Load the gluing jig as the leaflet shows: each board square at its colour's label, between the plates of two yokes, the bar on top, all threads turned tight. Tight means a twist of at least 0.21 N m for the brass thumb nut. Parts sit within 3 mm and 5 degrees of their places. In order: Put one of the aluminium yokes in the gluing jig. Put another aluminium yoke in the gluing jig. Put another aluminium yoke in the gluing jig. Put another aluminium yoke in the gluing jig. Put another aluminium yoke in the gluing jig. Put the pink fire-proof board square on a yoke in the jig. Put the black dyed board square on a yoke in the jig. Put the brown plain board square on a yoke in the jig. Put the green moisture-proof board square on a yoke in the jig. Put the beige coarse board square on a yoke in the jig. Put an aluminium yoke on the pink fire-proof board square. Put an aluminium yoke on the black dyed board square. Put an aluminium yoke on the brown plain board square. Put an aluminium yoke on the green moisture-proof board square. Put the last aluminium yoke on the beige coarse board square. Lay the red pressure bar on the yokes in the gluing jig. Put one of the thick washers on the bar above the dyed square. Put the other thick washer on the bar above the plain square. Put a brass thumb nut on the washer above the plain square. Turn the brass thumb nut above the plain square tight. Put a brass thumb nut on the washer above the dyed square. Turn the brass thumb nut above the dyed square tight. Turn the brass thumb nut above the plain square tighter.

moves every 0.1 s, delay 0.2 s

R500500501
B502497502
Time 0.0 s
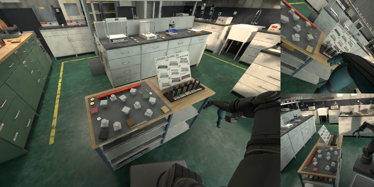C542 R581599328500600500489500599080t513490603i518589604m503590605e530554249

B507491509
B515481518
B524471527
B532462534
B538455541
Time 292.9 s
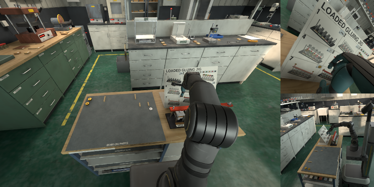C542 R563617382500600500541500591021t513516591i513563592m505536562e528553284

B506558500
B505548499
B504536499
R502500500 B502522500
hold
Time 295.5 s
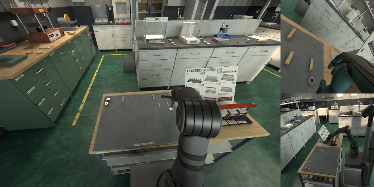C542 R561638383500600500542500591021t513516591i513563592m505536562e536553292

R500533500
R500533500
R500529500
R500524500
R500518500
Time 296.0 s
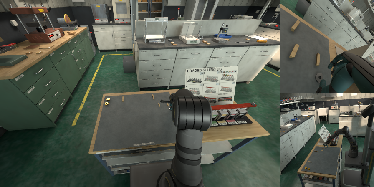C542 R561651383500600500542500591021t513516591i513563592m505536562e535556299

R500512500
hold
hold
R500502500t501500500
hold
hold
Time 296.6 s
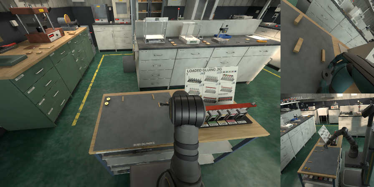C542 R561655383500600500542500591020t513516590i514563591m505536562e534558302

Rt501505500i500496501
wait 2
Ri500495500
hold
Rt500501500i500496501
Rt500502500i500496501
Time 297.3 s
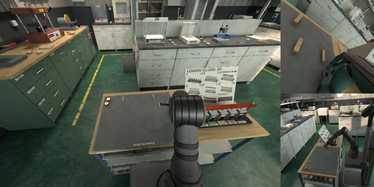C542 R561655383500600500542500591013t514521590i514557591m505536562e534558302

Rt500503500i500496501
Rt500503500i500496500
Rt500499500i500499500
Rt500501499i500498499m500500499
Rt500502499i500497499m500500497
Rt501503499i501496499
R500500500m500500497
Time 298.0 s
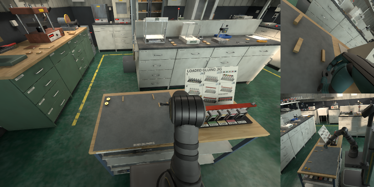C542 R561655383500600500542500591010t514523590i515554591m505536561e534558302

Rm500500497
R500499500
R500498500t500503499i500496499m500500498
R500497500
R501492499t500504499i501495498m500501498
